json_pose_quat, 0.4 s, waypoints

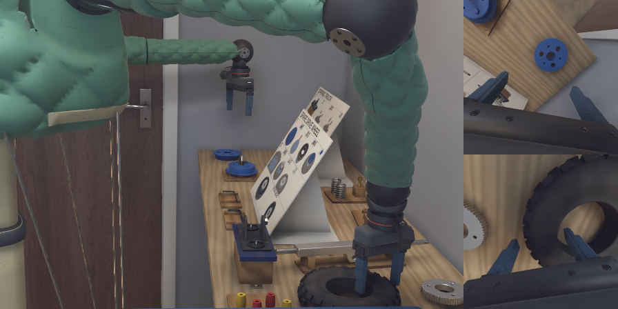R 499 -563 38, 0 1 -100, -99 11 0, 80. L 885 490 185, 0 0 -100, 0 100 0, 110. Base. Camera -413 -1347 591, 55 80 -25, 83 -56 3
{"right": {"position": [0.499, -0.563, 0.038], "rotation": [0.001, -0.667, 0.745, 0.003], "gripper": 0.080}, "left": {"position": [0.885, 0.490, 0.185], "rotation": [0.001, -0.001, -1.000, -0.002], "gripper": 0.110}, "base": [0.000, 0.000, 0.000]}

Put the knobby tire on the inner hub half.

{"right": {"position": [0.499, -0.562, 0.039], "rotation": [-0.002, -0.667, 0.745, 0.001], "gripper": 0.040}, "left": {"position": [0.885, 0.490, 0.186]}}
